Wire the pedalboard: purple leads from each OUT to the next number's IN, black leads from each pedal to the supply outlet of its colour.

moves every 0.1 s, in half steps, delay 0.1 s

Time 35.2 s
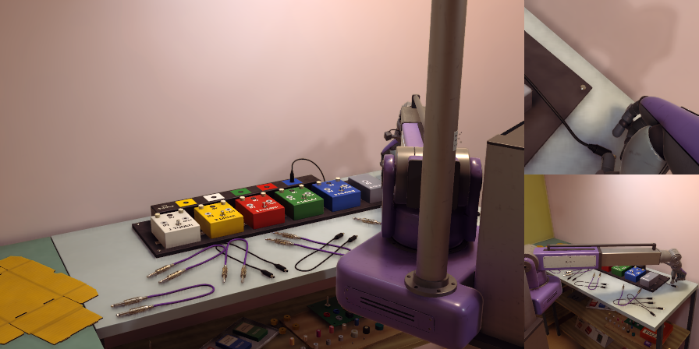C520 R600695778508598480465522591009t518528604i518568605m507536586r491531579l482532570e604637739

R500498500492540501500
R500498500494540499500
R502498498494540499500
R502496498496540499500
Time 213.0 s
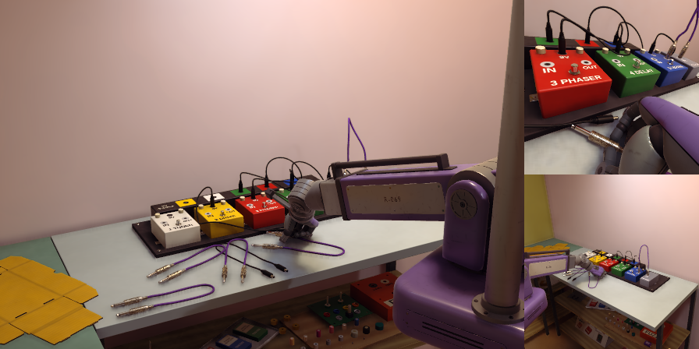C520 R511703680462591515542502591000t519535603i520558603m506535584r492530577l482532568e537651627

Rm500498496r500499496l501499496
Rm500499496r500499496
Rm500499496r500499496l501500497
R502502502t499504498i501494497m500499496r500499496
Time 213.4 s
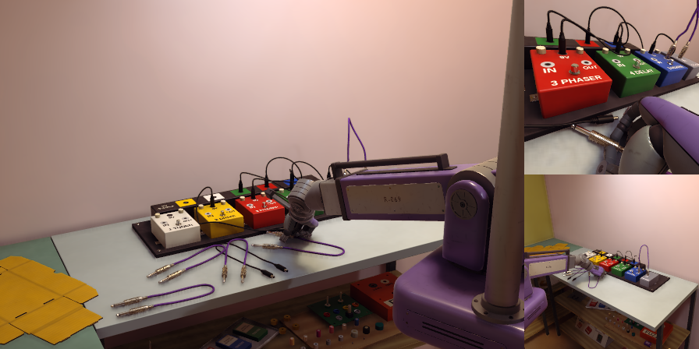C520 R511703680462591515542502591000t519536603i519558603m507533579r492529572l483530563e537651627

R502496502t500509495i502489494
R502490502t501515491i504484489m500500497r500500497l500500499
R502484502m500500497r500500497l500500498
R502480500t501513492i502488492m500500496r500500496l500500497
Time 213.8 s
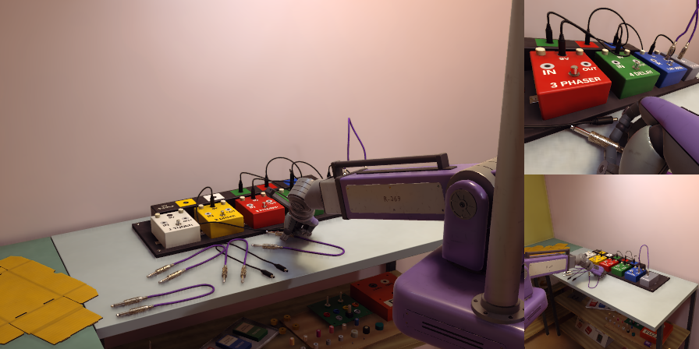C520 R511701680462591515542502591000t518536604i519556602m507533575r492528568l483531560e537649627

R504472499t501509495i501493497m500499496r500500496
R508464499500498500500t501508495m500500497r500500496l500500498
R522464500499490496500m500500498
R537470502499482492500t501508494
